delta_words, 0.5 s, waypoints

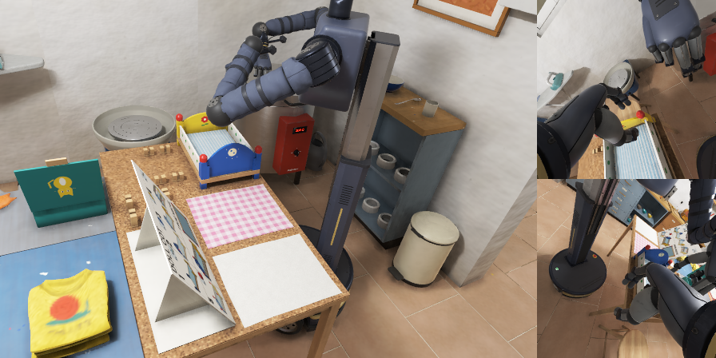R 51 628 1593, 1 100 0, 21 0 -98, 48, tips 15 15 124, 23 78 125, 7 78 125, -10 40 66, -21 39 60. L -55 597 1449, 0 100 0, 54 0 -84, 48, tips 15 -15 124, 24 -78 125, 6 -79 126, -10 -40 66, -21 -39 60. Base. Camera 859, 6 58 81, 99 -11 0

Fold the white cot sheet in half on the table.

R right 6 up 2 near 2 tipaway 0 open 1t500501500i500500500m500501501r500501499l500500500 L right 6 up 3 near 2 tipaway 0 close 1t500500500i500500500m500499500r500500499l500500500 B388500499
